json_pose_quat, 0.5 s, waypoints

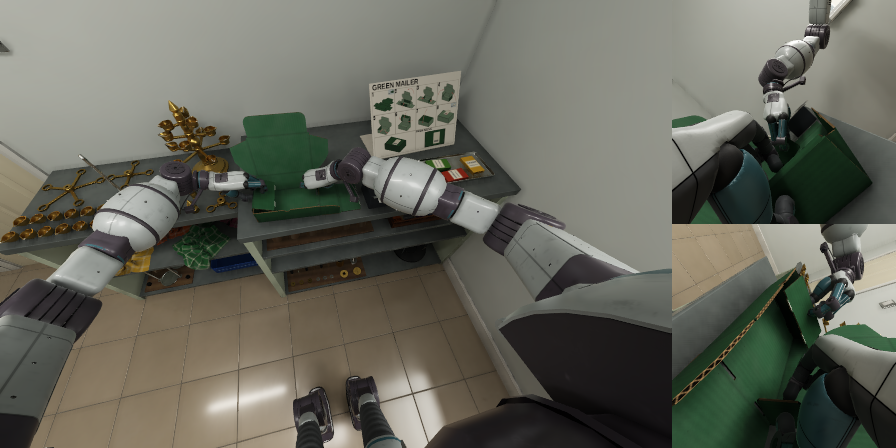R 767 -95 46, 59 -6 -81, 15 99 3, 6, tips 24 38 133, 27 76 135, 9 55 83. L 758 126 61, 16 -54 -82, 15 84 -52, 19, tips 24 -30 133, 25 -85 136, 9 -54 93. Base. Camera 144 -17 694, 54 -13 -83, -24 -97 0
{"right": {"position": [0.767, -0.095, 0.046], "rotation": [0.311, 0.078, 0.947, -0.007], "gripper": 0.006, "thumb": [0.024, 0.038, 0.133], "index": [0.027, 0.076, 0.135], "middle": [0.009, 0.055, 0.083]}, "left": {"position": [0.758, 0.126, 0.061], "rotation": [0.098, 0.051, 0.954, -0.279], "gripper": 0.019, "thumb": [0.024, -0.030, 0.133], "index": [0.025, -0.085, 0.136], "middle": [0.009, -0.054, 0.093]}, "base": [0.000, 0.000, 0.000]}

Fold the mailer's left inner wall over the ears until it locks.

{"right": {"position": [0.767, -0.095, 0.045], "gripper": 0.008, "thumb": [0.024, 0.037, 0.134], "index": [0.026, 0.079, 0.135], "middle": [0.009, 0.054, 0.093]}, "left": {"position": [0.759, 0.126, 0.058], "rotation": [0.097, 0.050, 0.954, -0.278], "index": [0.025, -0.084, 0.135], "middle": [0.008, -0.054, 0.093]}}
